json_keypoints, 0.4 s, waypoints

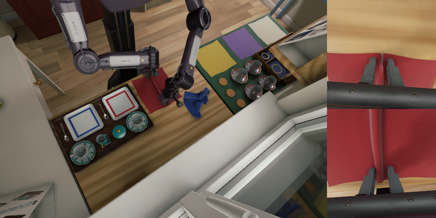R 251 12 13, 0 0 -100, -2 -100 0, 23. L 465 6 13, 1 0 -100, -2 -100 0, 21. Base. Camera 713 -294 886, -24 28 -93, 54 84 12
{"right": {"points": [251.6, 11.3, 133.2, 251.4, 32.9, 13.2, 250.7, -9.8, 13.2]}, "left": {"points": [464.2, 6.2, 133.2, 464.4, -14.5, 13.2, 465.3, 26.7, 13.2]}, "base": [0.0, 0.0, 0.000]}

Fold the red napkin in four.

{"right": {"points": [251.3, 10.8, 131.8, 251.1, 29.5, 11.8, 250.4, -7.4, 11.7]}, "left": {"points": [464.2, 6.7, 131.4, 464.2, -11.9, 11.4, 465.0, 25.2, 11.4]}, "base": [0.1, -0.2, 0.000]}
